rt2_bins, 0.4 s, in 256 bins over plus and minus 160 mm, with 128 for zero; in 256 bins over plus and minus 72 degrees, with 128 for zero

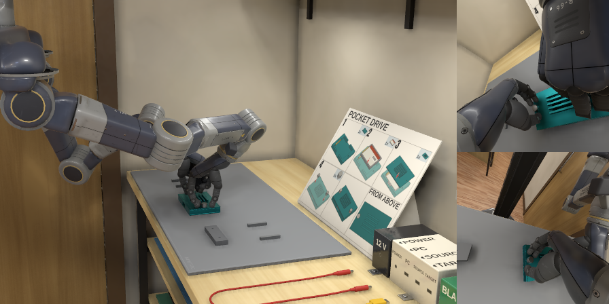R 502 -14 40, 0 0 -100, -89 47 0, 23, tips 15 28 124, 24 65 125, 7 66 125, -10 40 66, -22 39 59. L 500 108 40, 1 0 -100, -97 -23 -1, 22, tips 15 -28 125, 24 -65 125, 6 -66 125, -10 -40 66, -21 -39 59. Base. Camera 110 -1536 575, 28 93 -25, 96 -29 0

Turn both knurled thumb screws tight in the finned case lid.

0 127 129 127 128 128 128 227 128 134 128 128 122 128 128 123 128 128 128 128 128 128 128 127 129 127 128 128 128 228 128 121 128 127 133 128 128 133 128 128 128 128 128 128 128 128 128 128
